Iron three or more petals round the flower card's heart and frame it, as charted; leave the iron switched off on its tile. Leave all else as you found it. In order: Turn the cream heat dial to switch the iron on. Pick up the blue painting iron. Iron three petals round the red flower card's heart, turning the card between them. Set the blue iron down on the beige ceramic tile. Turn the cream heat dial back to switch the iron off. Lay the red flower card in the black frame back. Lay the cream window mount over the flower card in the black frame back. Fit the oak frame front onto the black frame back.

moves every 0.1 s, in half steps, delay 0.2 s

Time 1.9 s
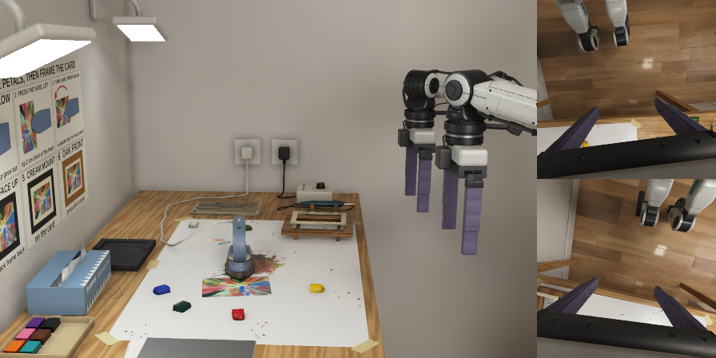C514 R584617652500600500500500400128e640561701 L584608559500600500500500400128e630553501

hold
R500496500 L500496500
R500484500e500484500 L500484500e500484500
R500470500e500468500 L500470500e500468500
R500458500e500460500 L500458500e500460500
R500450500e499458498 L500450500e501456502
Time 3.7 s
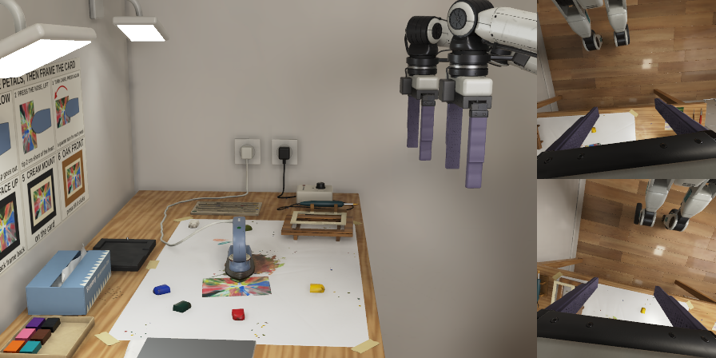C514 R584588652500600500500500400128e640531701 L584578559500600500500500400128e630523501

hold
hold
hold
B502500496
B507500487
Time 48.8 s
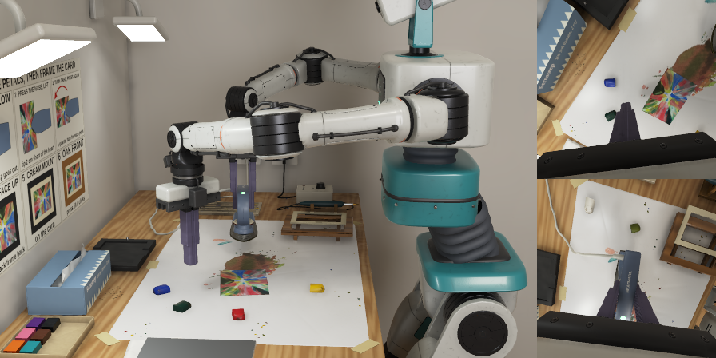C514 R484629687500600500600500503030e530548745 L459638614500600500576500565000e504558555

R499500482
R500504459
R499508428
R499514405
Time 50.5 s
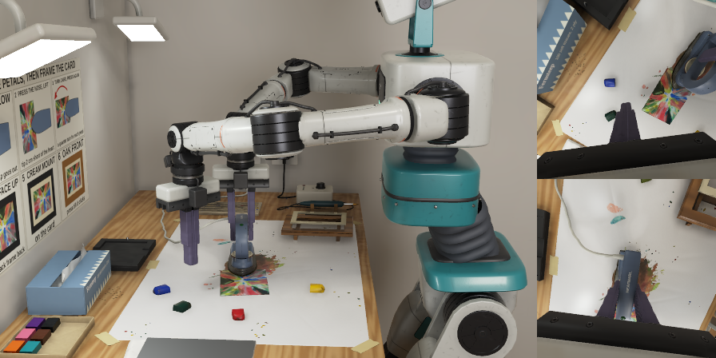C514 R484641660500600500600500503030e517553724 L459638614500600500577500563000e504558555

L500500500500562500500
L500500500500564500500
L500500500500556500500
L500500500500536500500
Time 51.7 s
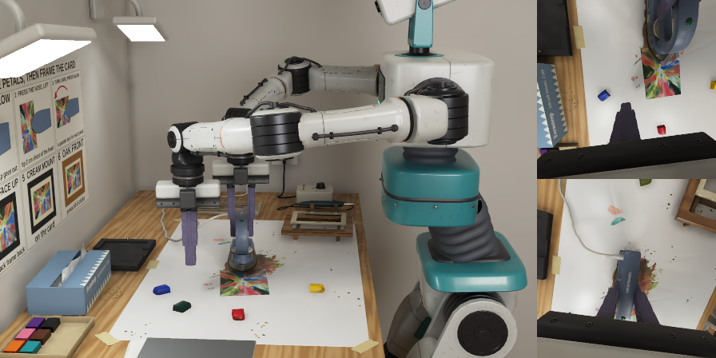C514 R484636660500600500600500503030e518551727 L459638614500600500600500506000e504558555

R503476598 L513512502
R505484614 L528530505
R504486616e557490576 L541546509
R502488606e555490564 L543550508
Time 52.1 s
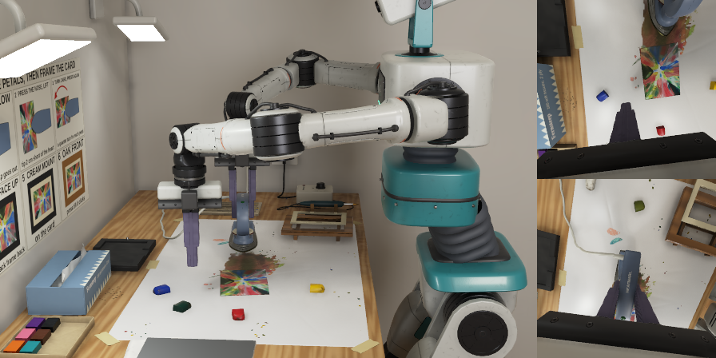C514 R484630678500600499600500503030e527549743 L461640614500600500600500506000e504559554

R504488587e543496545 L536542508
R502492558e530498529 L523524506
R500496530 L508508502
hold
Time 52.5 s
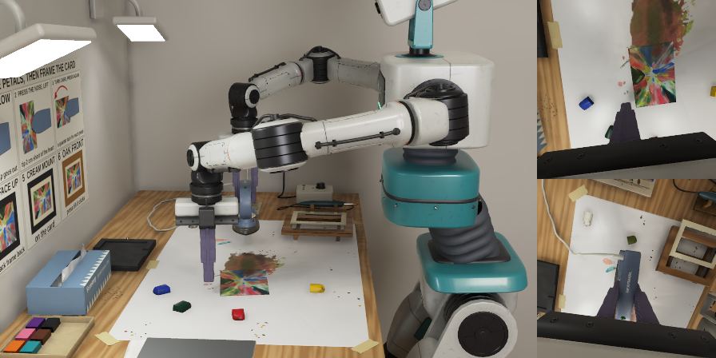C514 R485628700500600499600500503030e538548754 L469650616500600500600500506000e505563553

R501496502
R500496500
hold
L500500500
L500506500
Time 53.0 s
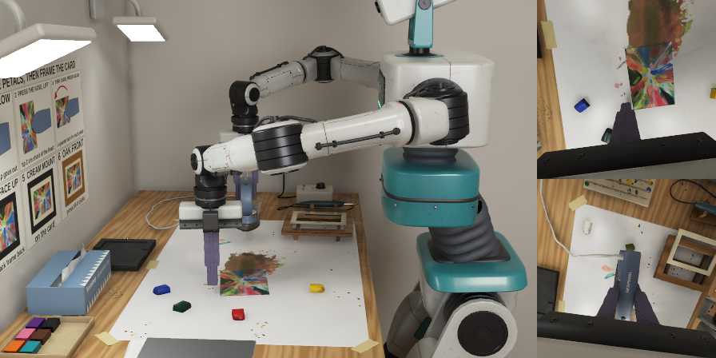C514 R485628702500600500600500503030e538548754 L470651616500600500600500506000e505563553

L500514500
L500522500
L500526500
L502520499
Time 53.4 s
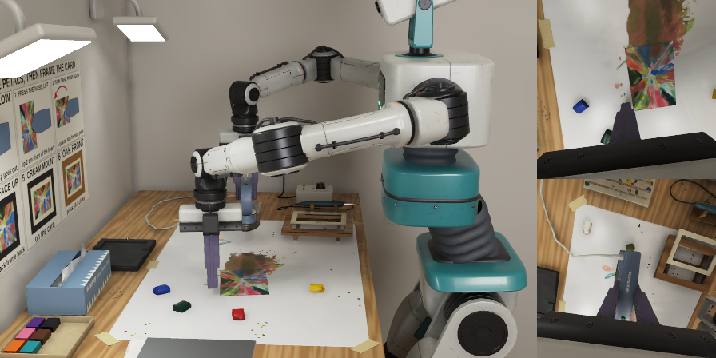C514 R485628702500600500600500503030e538548754 L470654616500600500600500506000e505565553

L502512499
L506506499500496500500
L514506497500494500500
L527506495500486500500
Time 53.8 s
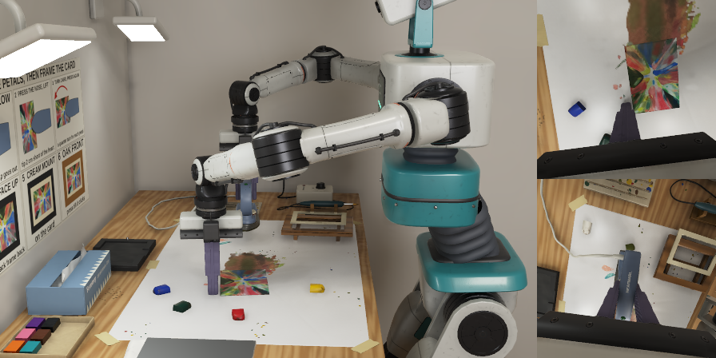C514 R485628702500600500600500503030e538548754 L470656616500600500600500507000e505566554

L537506493501478497500
L539506492501472497500
L541506492499468498500
L542506493499468498500e507498483
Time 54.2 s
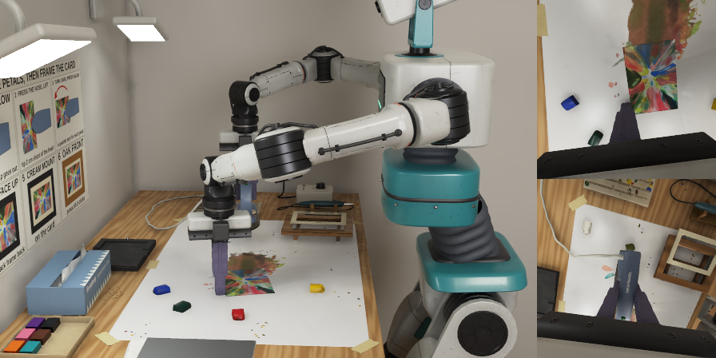C514 R485628702500600500600500503030e538548754 L475656615499600500598501522000e506566550

L543506495499468498500e506498485
L542506498501468497500e505500488
L544506501501468497500
L542506502499466498500
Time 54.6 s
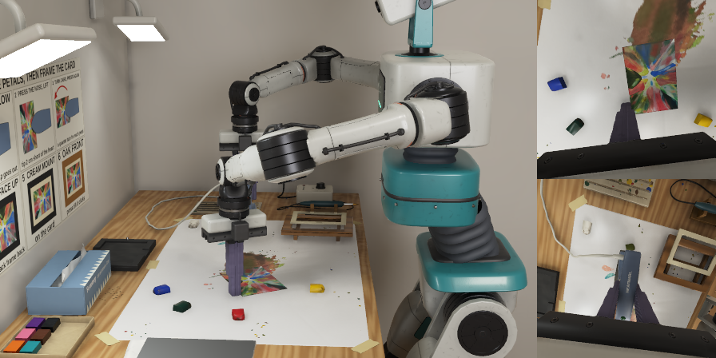C514 R485628702500600500600500503030e538548754 L484656615499600500589501545000e507566547

L541506505499466498500
L541506509501468497500
L542506511502468499500
L542506514502468499500
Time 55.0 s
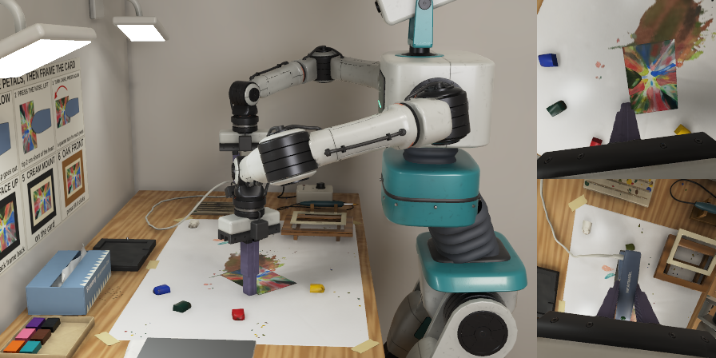C514 R485628702500600500600500503030e538548754 L491656616499600500575501566000e508567546

L541506517501468497500
L541506521501468497500
L539506522501468497500
L536506524501468497500
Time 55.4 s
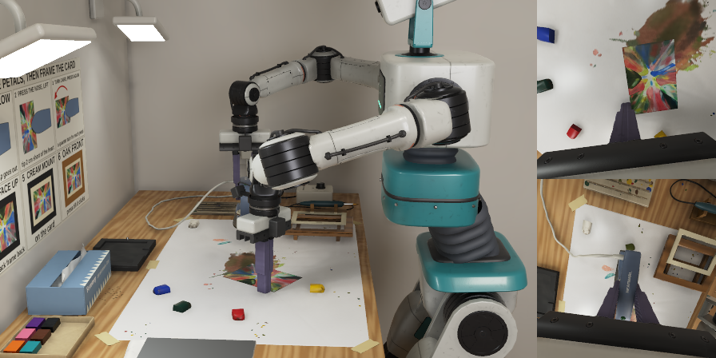C514 R485628702500600500600500503030e538548754 L499656619498600500557501582000e508569547

L535506527501468497500
L534506529501468497500
L535506531502468499500
L531506531502468499500
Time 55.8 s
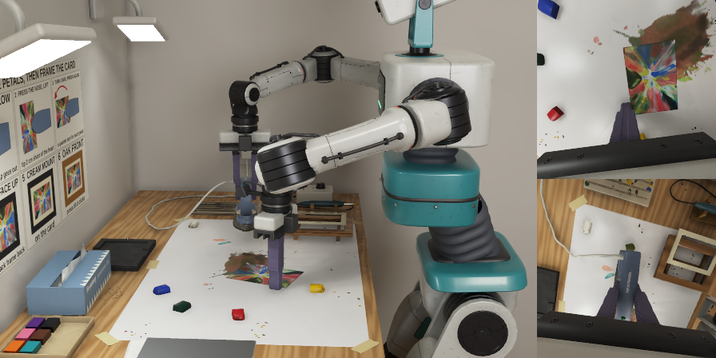C514 R485628702500600500600500503030e538548754 L505656624500600499535501594000e507571551

L530506534502468499500
L526506536502468499500
L522506536502468499500
L517504532504472498500e496508527
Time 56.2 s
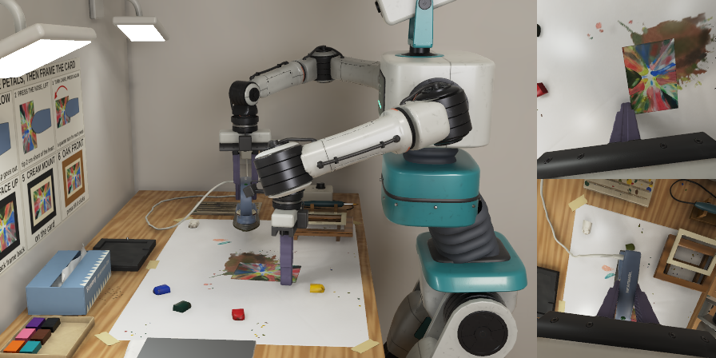C514 R485628702500600500600500503030e538548754 L510656630499600499512501599000e506575557

L513500527504480498500
R500498500 L509488516502488499500
R503498496 L501472502
R509500479 L484458484
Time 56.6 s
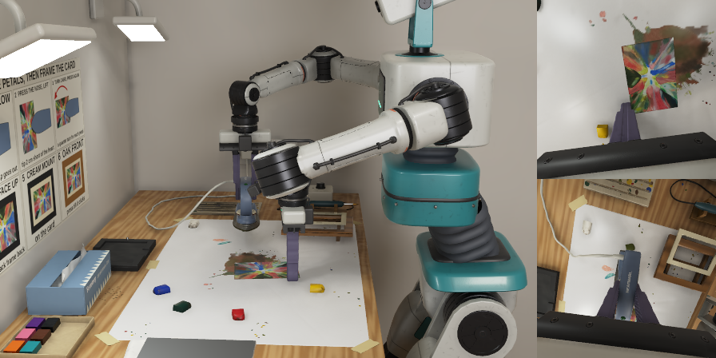C514 R485628702500600500600500503030e538548754 L513655635500600500496500600000e505576561

R516506457 L466452466
R525512429 L446452450500504500500
R533514414 L430458438
R532512417e465498460 L430464438500504500500
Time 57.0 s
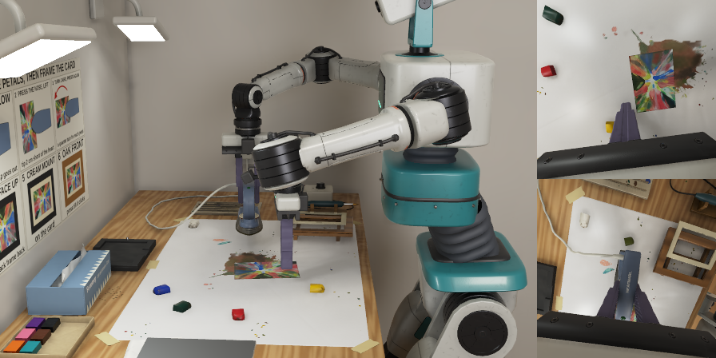C514 R489630693500600500600500503030e535548751 L506645628500600500497500600000e506569553

R527512428 L442470447500504500500
R520508448 L461480466
R512504468 L480490484
R506500485
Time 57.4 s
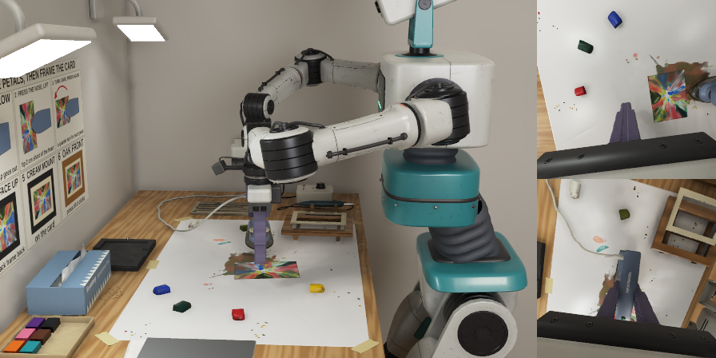C514 R495633677500600500600500503030e528549743 L493639617500600500499500600000e509564543

L499500498
hold
hold
R500506500
R499514498
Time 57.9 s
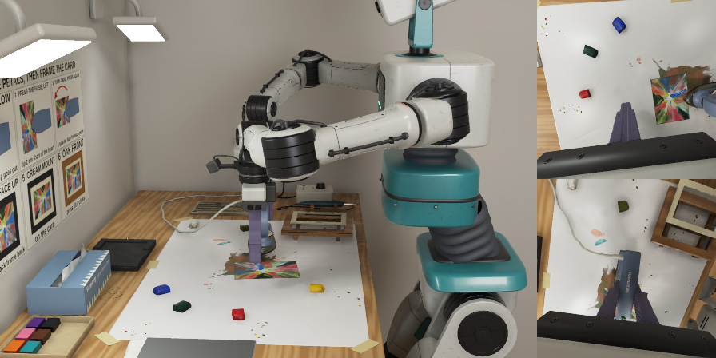C514 R495633675500600500600500503030e527549742 L492638616500600500499500600000e509564543

R497522499
R496526497
R499522498
R499514498
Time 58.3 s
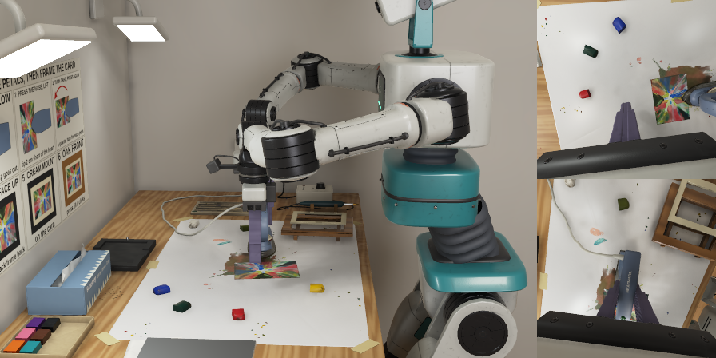C514 R495638675500600500600500503030e526552741 L492638616500600500499500600000e509564543

R500506500
R500502500
hold
L500500500500502500500
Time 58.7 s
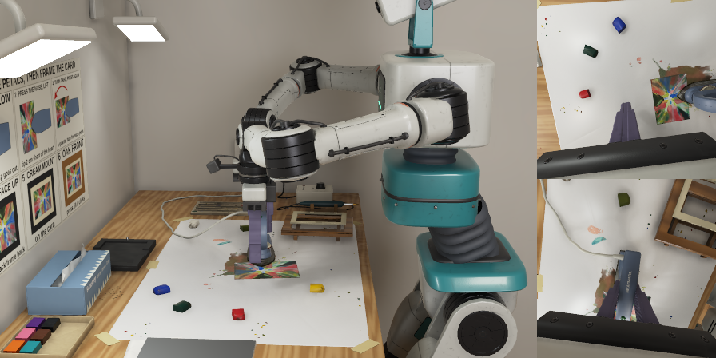C514 R495641675500600500600500503030e526553741 L493638616500600500499500600000e509564543

L500500500500512500500
L500500500500526500500
L500500500500546500500
L500500500500562500500
L500500500500572500500
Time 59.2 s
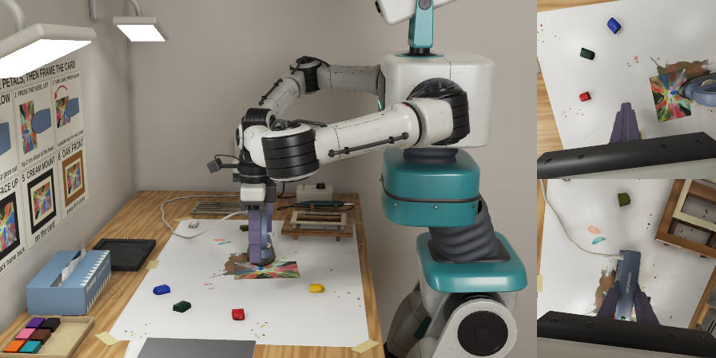C514 R495641675500600500600500503030e526553741 L493638616500600500514500599000e509564543

L500500500500576500500
L500500500500578500500e498488501
L500500500500578500500
L500500500500578500500
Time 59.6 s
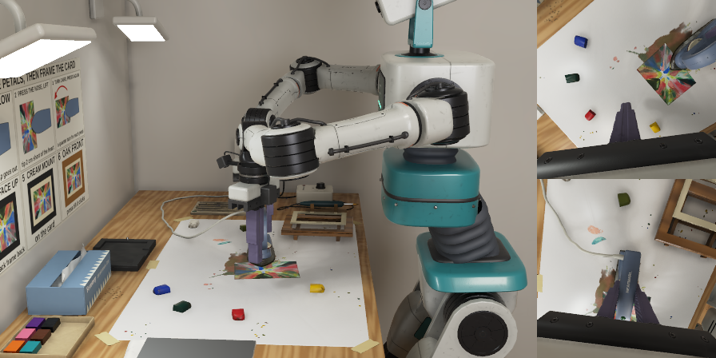C514 R495641675500600500600500503030e526553741 L493638616500600500564500577000e509562543

R500494500 L500500500500578500500
R500482500 L500500500500578500500
R499466503 L500500500500578500500
R498458517 L500498500500578500500
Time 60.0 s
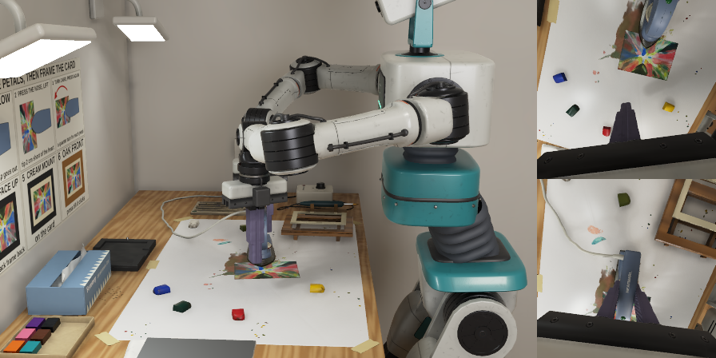C514 R495640675500600500600500503030e526553741 L493638616500600500596500527000e508561543

R494458540 L500498500500578500500
R489468572e539480547 L500500500500578500500
R486478596e551486557 L500500500500578500500e498490501
R486486612e559494559 L501500502500576500500
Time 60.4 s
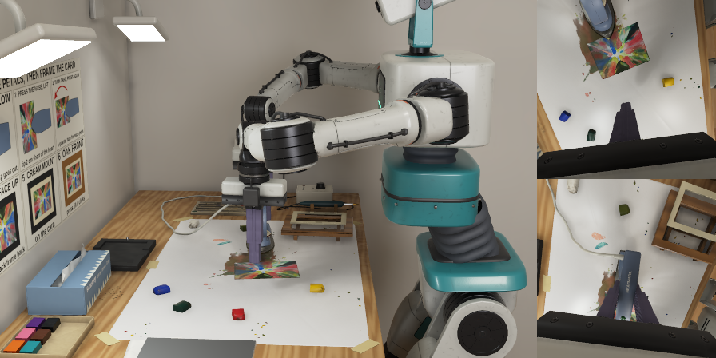C514 R494632681500600500600500503030e531549748 L492638616500600500595500468000e508560543

R484488618e562496555 L501500502500576500500
R482488619503500501500e557502547 L502500499500578500500
R483488616e552502538 L502500499500578500500
R485490603e542498527 L507504505500572500500
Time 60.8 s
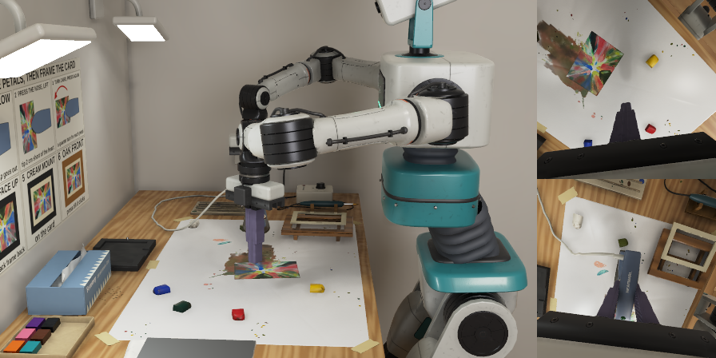C514 R491629706500600499600500503030e545548760 L493638616500600500560500420000e508558543

R488492584 L517510514500564500500
R492494552 L534522529500544500500
R497496524 L554534546500526500500
R499496507 L569540556500512500500
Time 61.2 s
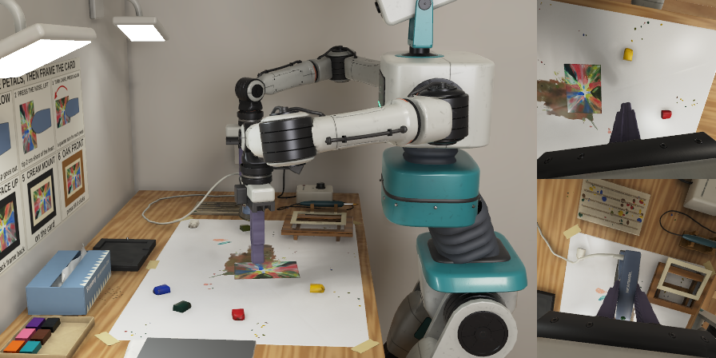C514 R488628727500600500600500503030e552549765 L495640619500600500513500401000e507560546

L571542559
L555532547
L536520528
L517510514
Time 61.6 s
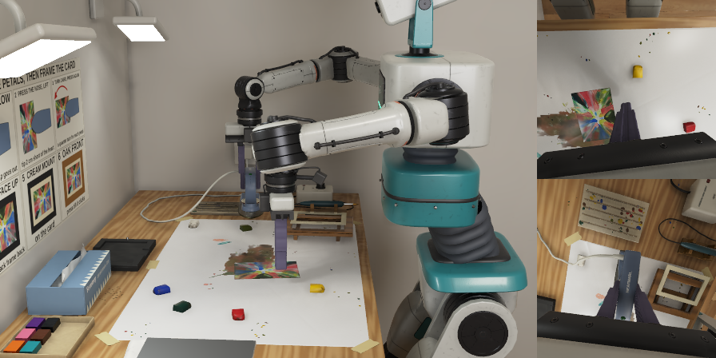C514 R487628729500600500600500503030e553549765 L510649631500600500505500400000e504566558

hold
L500500500
hold
hold
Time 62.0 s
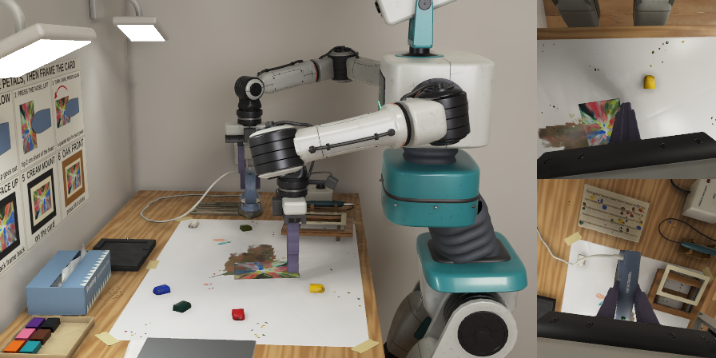C514 R487628729500600500600500503030e553549765 L513651633500600500505500400000e503567560

L500506500
L501514502
L501522502
L501526502
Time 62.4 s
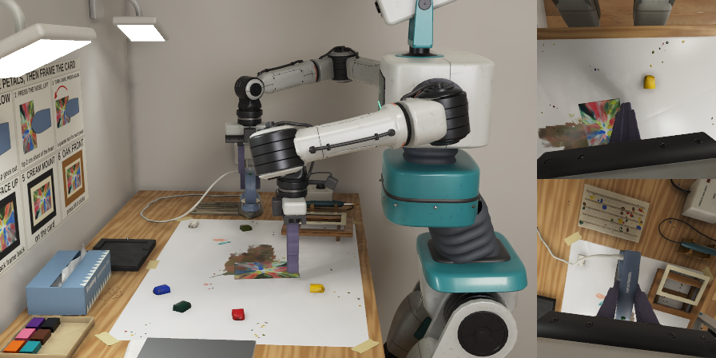C514 R487628729500600500600500503030e553549765 L513652633500600500505500400000e503568561

L501520502
L501512502
L501506506500496500500
L502506512500494500500
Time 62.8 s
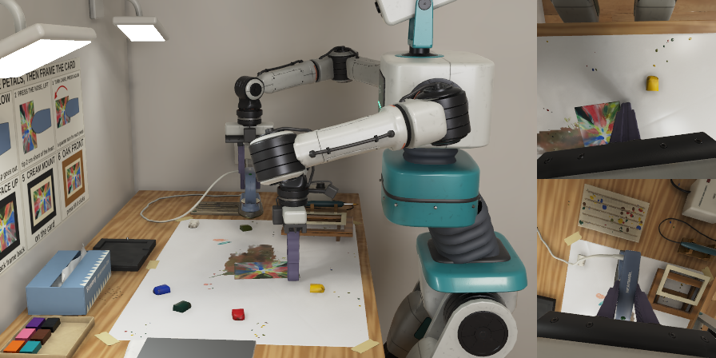C514 R487628729500600500600500503030e552549765 L513656634500600500505500400000e504570562

L504506525500486500500
L508506539502478499500
L508506539502472499500
L509506538503470501500
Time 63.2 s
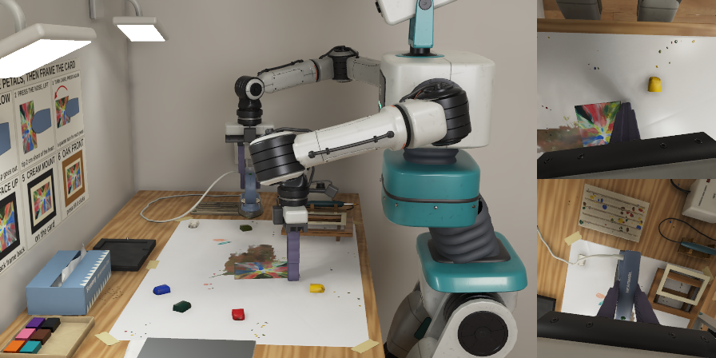C514 R487628729500600500600500503030e552549765 L513656637500600499513499401000e503571566

L508506539500468500500
L504506541500468500500
L501506540500466500500
L500506538502466499500
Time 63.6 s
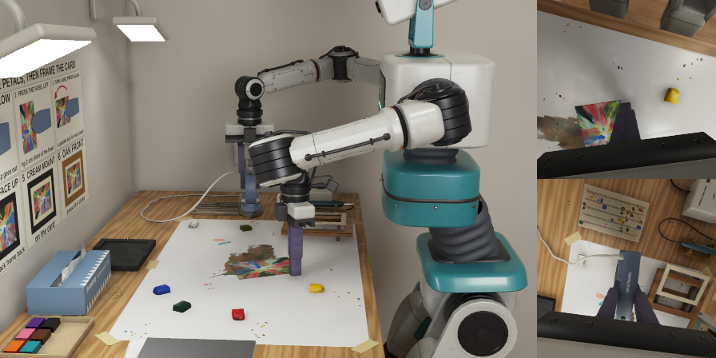C514 R487628729500600500600500503030e552549765 L515656645500600499536499407000e503574574

L498506538502468499500
L493506538501468502500
L490506537501468502500
L489506538502468499500
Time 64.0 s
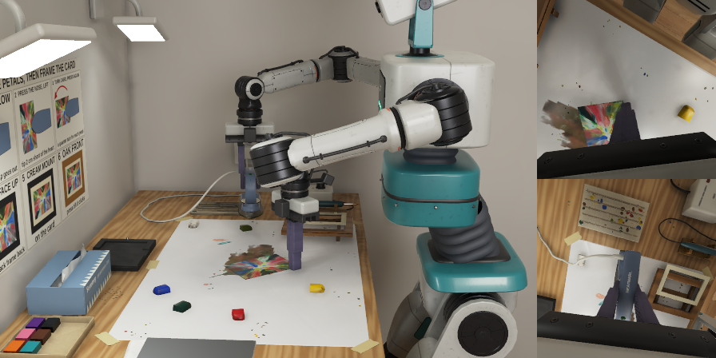C514 R487628729500600500600500503030e553549765 L514656654500600500560500420000e504576581

L488506536502468499500
L485506535500468500500
L481506533501468502500
L479506532501466502500
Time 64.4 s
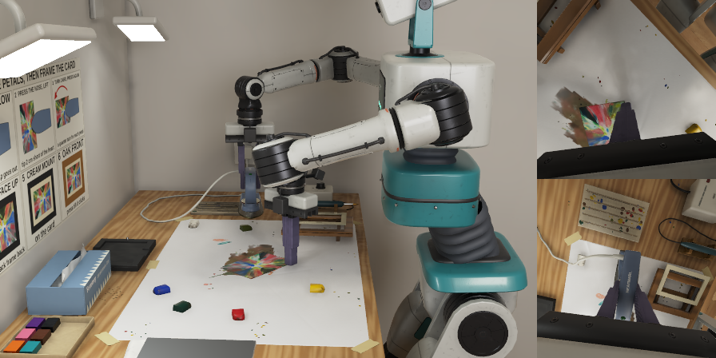C514 R487628729500600500600500503030e552549765 L512656661500600500576499435000e505578588

L478506530500468500500
L475506529500468500500
L474506528501468502500
L471506527501468502500
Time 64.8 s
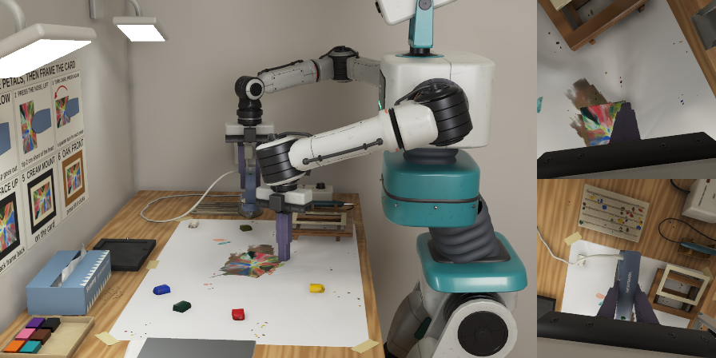C514 R487628729500600500600500503030e553549765 L508656668501600499589499455000e506578595

L469506523501466502500
L468506522501466502500
L468506520501468502500
L467506518500470500500
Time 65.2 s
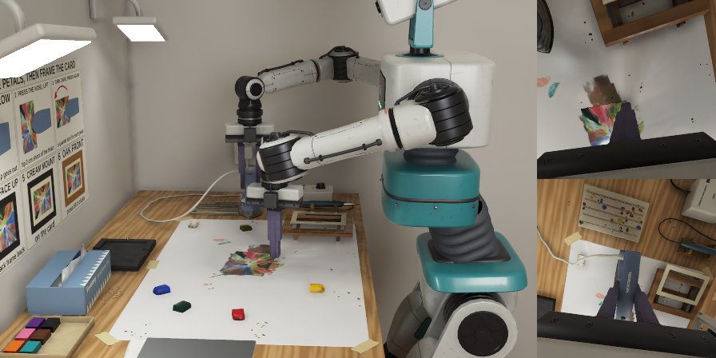C514 R487628729500600500600500503030e553549765 L502656673500600500598500479000e508579600

L471504513500474500500
L478500510501480502500
L488488504501490502500
R500498496 L498472496501500502500
